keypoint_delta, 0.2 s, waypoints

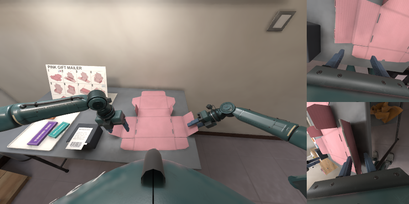R 229 530 340, -68 73 1, 73 68 0, 35. L -175 463 276, 15 99 0, 99 -15 0, 80. Base. Head 0 44. Camera 564, 0 69 72, 100 0 0

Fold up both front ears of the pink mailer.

R510489484500499499500499499 L515519490491505498490497499
